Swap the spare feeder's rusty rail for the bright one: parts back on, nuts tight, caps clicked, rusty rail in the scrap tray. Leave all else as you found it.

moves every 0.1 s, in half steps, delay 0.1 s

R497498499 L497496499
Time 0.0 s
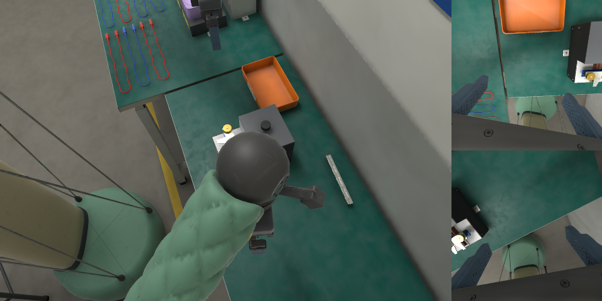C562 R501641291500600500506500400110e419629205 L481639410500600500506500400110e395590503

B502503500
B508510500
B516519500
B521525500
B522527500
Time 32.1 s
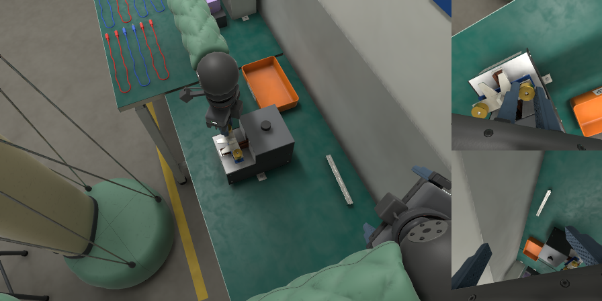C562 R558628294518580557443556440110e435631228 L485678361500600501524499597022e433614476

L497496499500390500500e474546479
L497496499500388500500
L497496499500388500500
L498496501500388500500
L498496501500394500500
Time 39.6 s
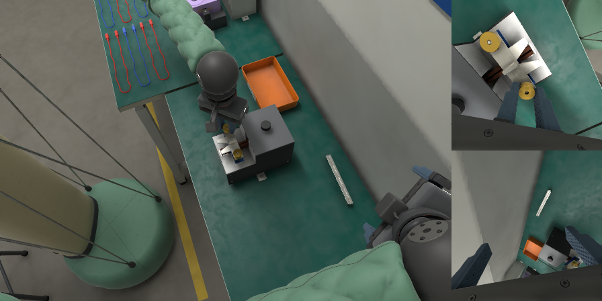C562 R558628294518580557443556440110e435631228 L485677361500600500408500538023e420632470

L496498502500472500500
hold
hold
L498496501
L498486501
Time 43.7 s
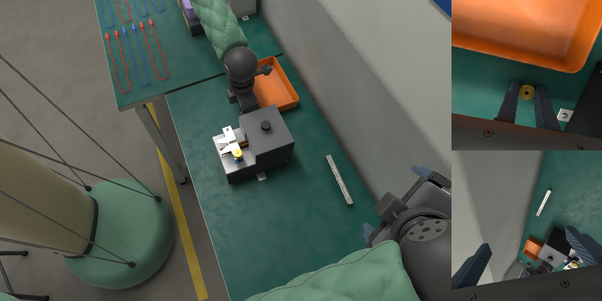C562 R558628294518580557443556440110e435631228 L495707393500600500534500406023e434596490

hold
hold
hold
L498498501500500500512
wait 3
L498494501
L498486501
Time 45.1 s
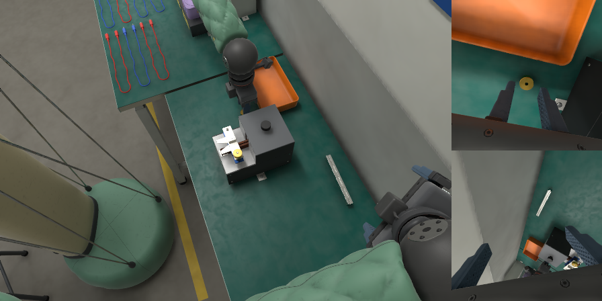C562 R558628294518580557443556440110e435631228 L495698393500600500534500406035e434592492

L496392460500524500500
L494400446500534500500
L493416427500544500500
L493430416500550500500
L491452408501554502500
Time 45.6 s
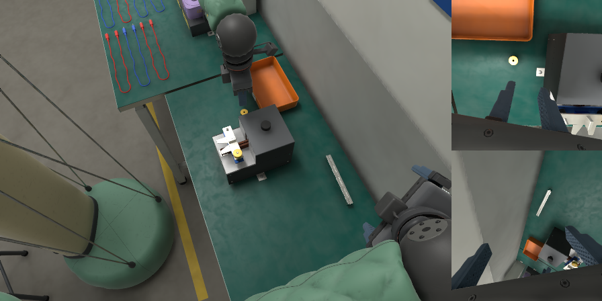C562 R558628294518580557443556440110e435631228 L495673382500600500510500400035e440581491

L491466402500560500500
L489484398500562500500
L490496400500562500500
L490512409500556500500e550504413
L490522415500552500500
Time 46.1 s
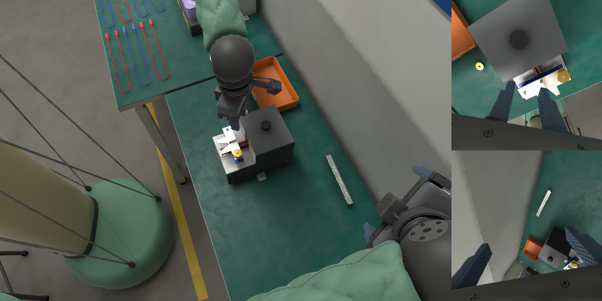C562 R558628294518580557443556440110e435631228 L493666357500600500458500409035e454579473

L493532438500540500500
L495540463498524501500
L496542486497510499500
L495536498
L496522502
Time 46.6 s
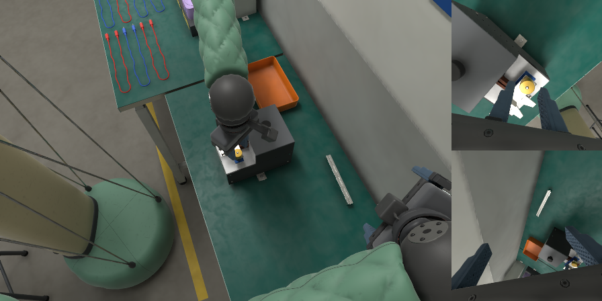C562 R558628294518580557443556440110e435631228 L492675342500600500433500426035e460582459

hold
hold
hold
L498496501500500500465
hold
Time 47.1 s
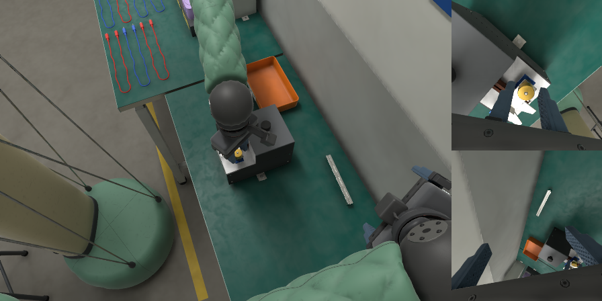C562 R558628294518580557443556440110e435631228 L492678342500600500433500426035e460584459

hold
hold
L496498502500498500500
L496498502500478500500
L496498502500450500500
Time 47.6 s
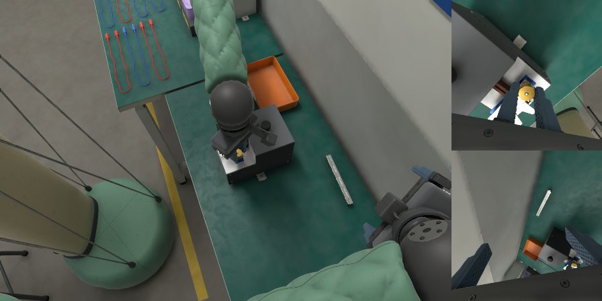C562 R558628294518580557443556440110e435631228 L492678342500600500434500425023e460584459

L496498502500418500500
L496498502500400500500
L496498502500392500500
L496498500500388500500
L496498500500390500500
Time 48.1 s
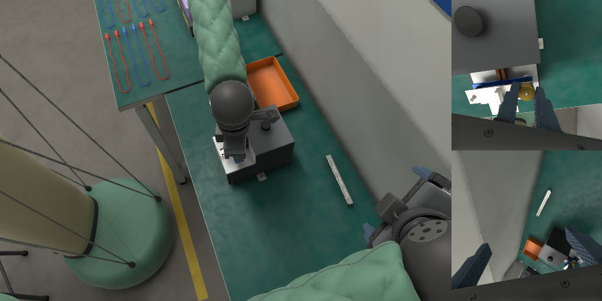C562 R558628294518580557443556440110e435631228 L492678343500600500506500400023e456591460

L496498500500390500500
L496498500500390500500
L496498500500390500500
L496498500498388501500
L497496499498390501500
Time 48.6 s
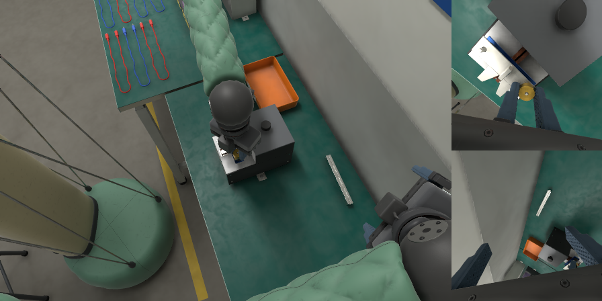C562 R558628294518580557443556440110e435631228 L492678343500600501586500449023e451601460

L497496499500390500500
L497496499499390498500e470556485
L497496499499390498500
L499496498497390499500
L499496498497390499500
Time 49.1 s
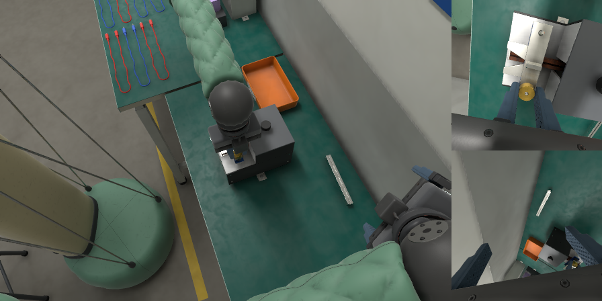C562 R558628294518580557443556440110e435630228 L491678343500600501590500543023e443614459

L499496498499390498500
L499496498499390498500
L499496498499388498500
L500496500499388498500
L500496500499392498500e461558464
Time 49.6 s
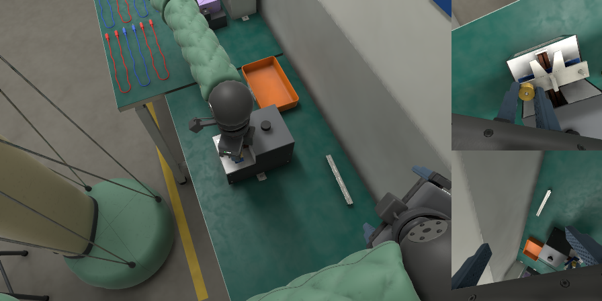C562 R558628294518580557443556440110e435630228 L491678343499600500516500599023e435627455

L500496500499388498500
L500496500499388498500
L500496500499390498500
L501496502500390500500
L499496503500402500500e483526470
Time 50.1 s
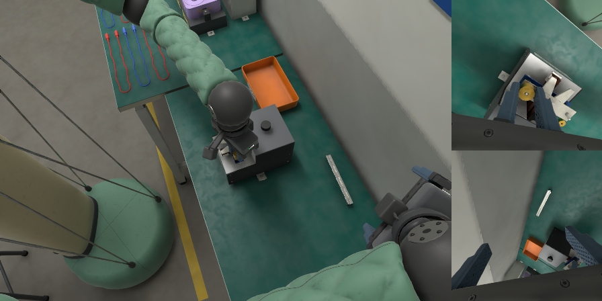C562 R558628294518580557443556440110e435630228 L491678342500600500428500569023e423641447

L499496503500416500500e513492499
L499496503500448500500e524478510
L499496503500478500500
hold
hold
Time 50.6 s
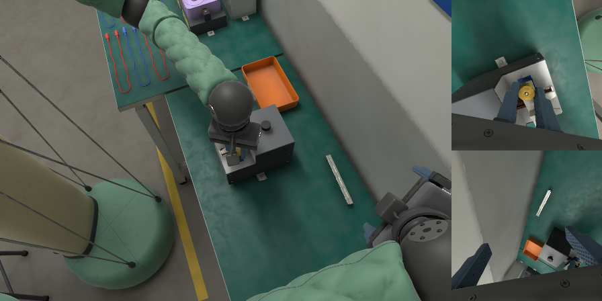C562 R558628294518580557443556440110e435630228 L491678342500600500403500526023e422643446

L499496503500500500512
hold
hold
hold
L496498502500502500500
L496498502499526498500e536462519
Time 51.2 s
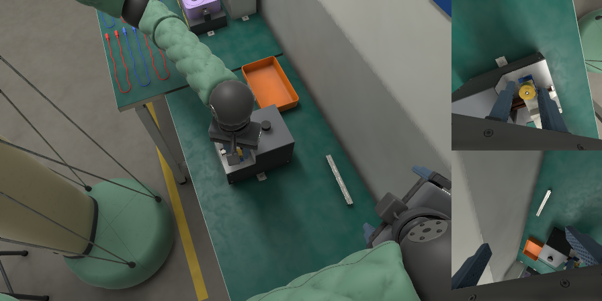C562 R558628294518580557443556440110e435630228 L492678343499600500403499525035e422643446

L498498501499554498500e555440533
L500496504500584500500
L496498502500606500500
L499496503500614500500
L499496503500614500500
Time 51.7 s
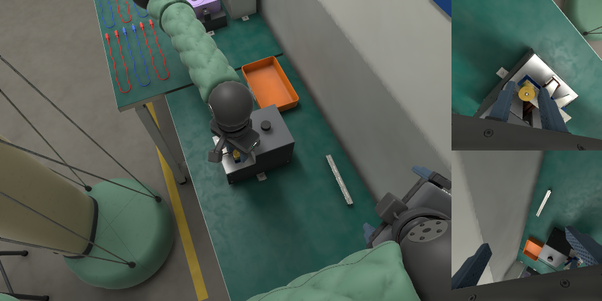C562 R558628294518580557443556440110e435631228 L491678342500600500431500572035e432631454

L498496501500618500500
L496496502498618501500
L496496502498616501500
L499496503500618500500
L498496501500616500500
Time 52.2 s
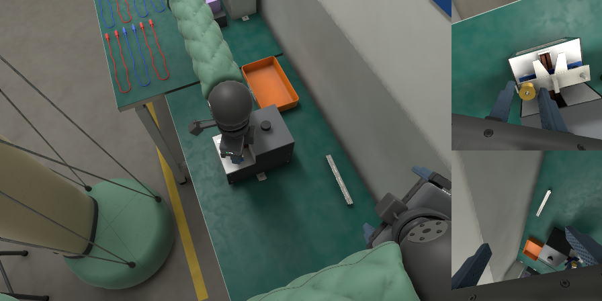C562 R558628294518580557443556440110e435631228 L492678342500600500527500596035e442616459

L498496501500616500500
L496496502500618500500
L497496503500616500500
L497496503499614503500
L499498503499618503500
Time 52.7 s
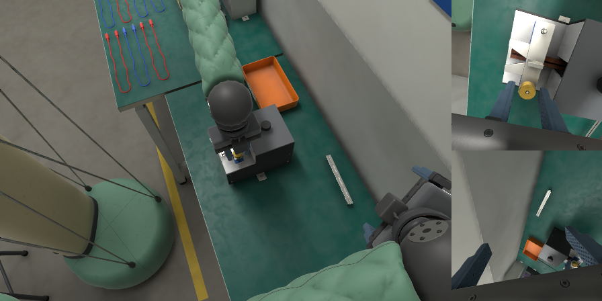C562 R558628294518580557443556440110e435631228 L491678342501600500597499526035e450603460

L498498501500616500500
L498496501500616500500
L498496501500616500500
L498496501500618500500
L496496502500618500500
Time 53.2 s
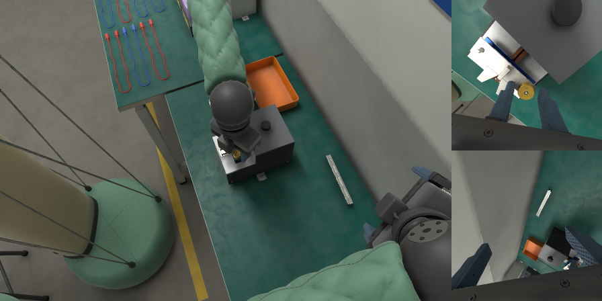C562 R558628294518580557443556440110e435631228 L492678342500600500571500430035e456591460

L496496502500618500500
L496496502500618500500
L498498501501616502500
L499496503501604502500
L499496503500584500500
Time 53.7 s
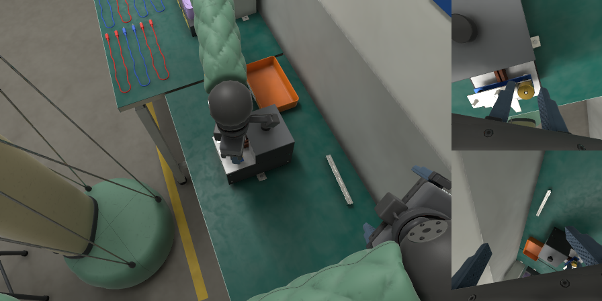C562 R558628294518580557443556440110e435631228 L491678342500600500474500403035e462580457

L496496502500554500500
L496496502500522500500
hold
hold
L498498501500500500465
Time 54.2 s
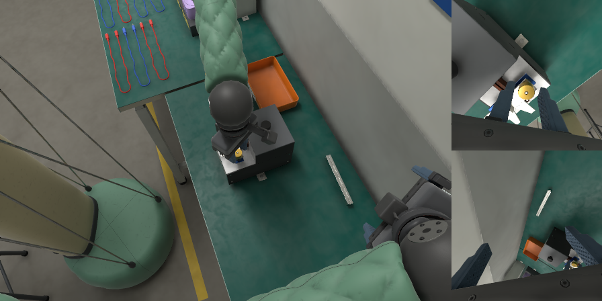C562 R558628294518580557443556440110e435631228 L492678342500600501437500422035e463576457

hold
hold
L496498502
L496498502498498501500
L496498502498478501500
L496498502500450500500
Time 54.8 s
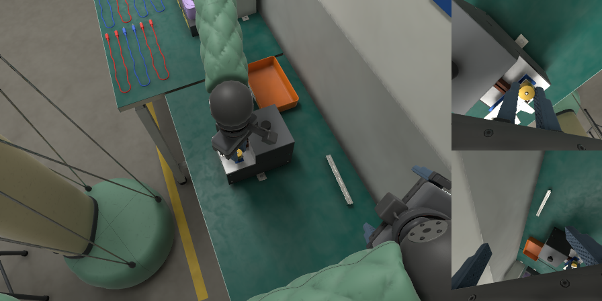C562 R558628294518580557443556440110e435631228 L492678342500600501438500422023e463576456

L496498502500420500500
L496498502500402500500
L496498502500390500500
L496498502500390500500
L496498500500390500500
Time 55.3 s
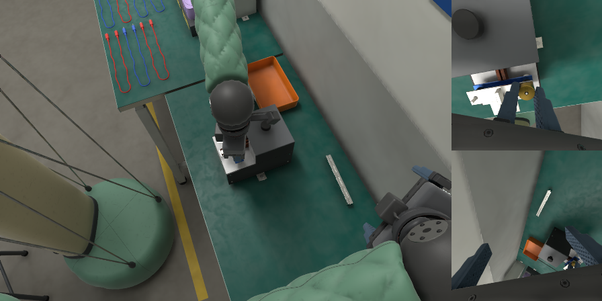C562 R558628294518580557443556440110e435631228 L492678343500600500502500400023e460583458

L496498500500390500500
L496498500500390500500
L496498500500390500500
L497498499500390500500
L497498499500390500500
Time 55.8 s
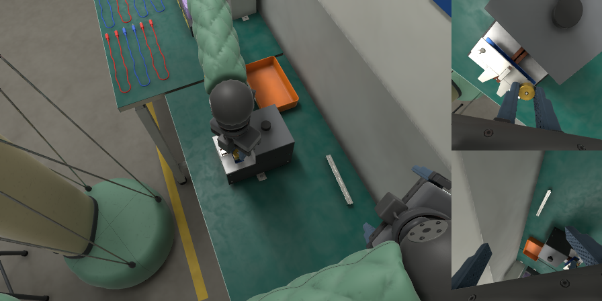C562 R558628294518580557443556440110e435631228 L492678343500600500584500445023e455593460

L497498499499390498500
L497498499499390498500
L497498499497392499500
L497498499497390499500
L497496499497388499500
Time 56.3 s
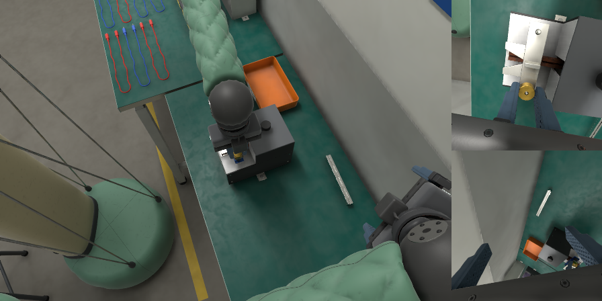C562 R558628294518580557443556440110e435631228 L491678343500600500593500538023e449604460

L499496498500388500500
L499496498500388500500
L500496500499390498500
L500496500499390498500
L500496500499390498500
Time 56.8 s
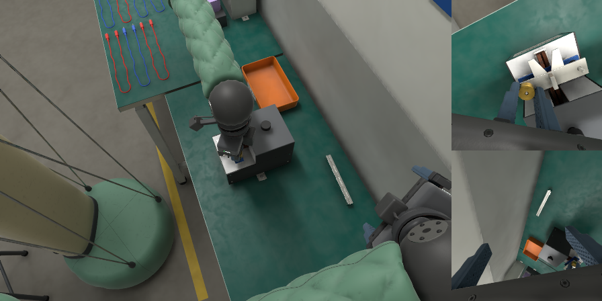C562 R558628294518580557443556440110e435631228 L491678343500600500520500598023e442617459

L500496500499390498500
L500496500499388498500
L500496500499390498500
L498496501500390500500
L499496503500402500500
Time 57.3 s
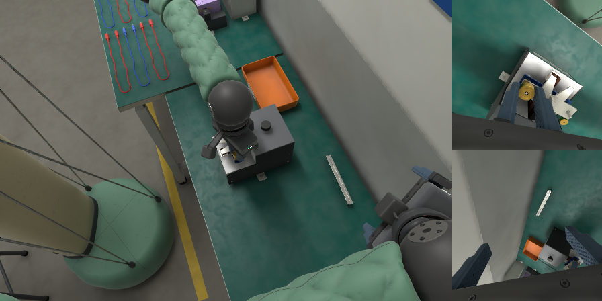C562 R558628294518580557443556440110e435631228 L491678342500600500430500572023e432631454

L499496503500420500500
L499496503500448500500
hold
hold
hold
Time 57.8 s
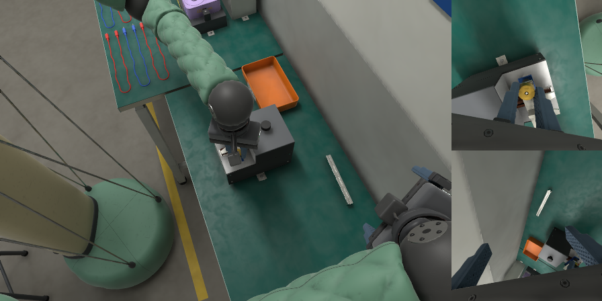C562 R558628294518580557443556440110e435631228 L492678342500600500402500521023e426639449

L499498503500500500512
hold
hold
hold
L496496502500512500500
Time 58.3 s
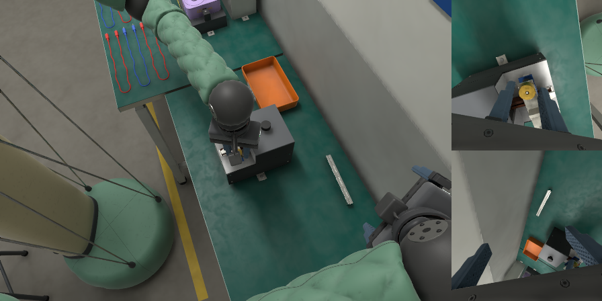C562 R558628294518580557443556440110e435631228 L492678343500600500402500520035e426639449

L496496502499540498500
L498496501499570498500
L498498501500598500500
L499498503501610502500
L499496503498616501500
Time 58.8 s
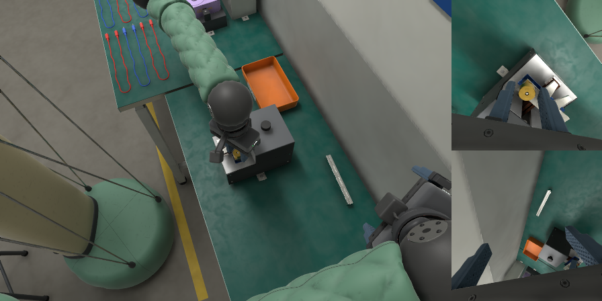C562 R558628294518580557443556440110e435631228 L492678342500600501428500569035e431632453

L496496502498618501500
L497496503500618500500
L497496503500618500500
L498496501500620500500
L498498501498618501500
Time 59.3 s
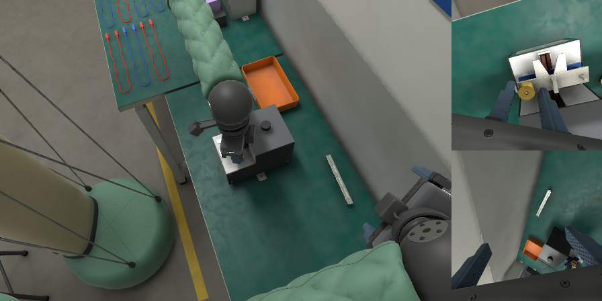C562 R558628294518580557443556440110e435631228 L492678343500600500524500597035e441617459

L498498501500618500500
L497496503500618500500
L496496502500616500500
L499496503500618500500
L498498501500620500500
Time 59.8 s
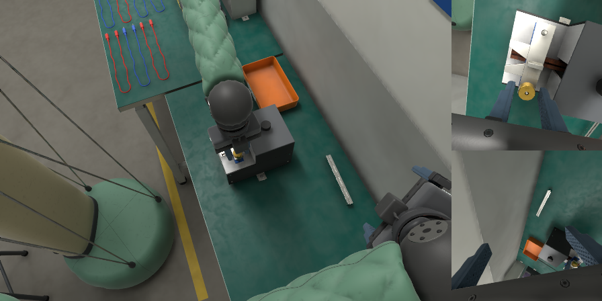C562 R558628294518580557443556440110e435631228 L491678343501600500596499527035e449604461

L499496503501620502500
L499496503501618502500
L498496501500620500500
L496498502498618501500
L496498502498618501500
